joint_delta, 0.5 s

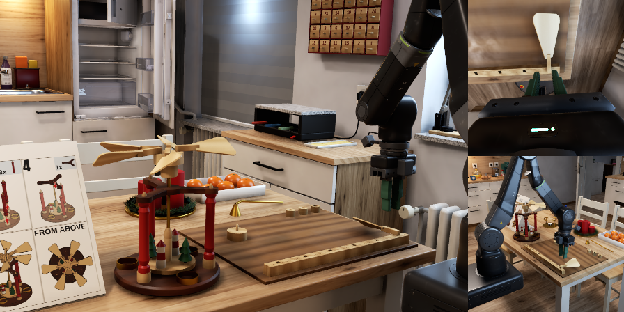R joints 10 34 108 0 41 -11, 413 -127 101, -5 1 -100, 3 -100 -1, 25. Torso joints 425. Base. Camera -440 918 449, 81 -56 -18, -56 -83 3

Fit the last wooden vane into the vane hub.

R515547506494445501500 B500500500
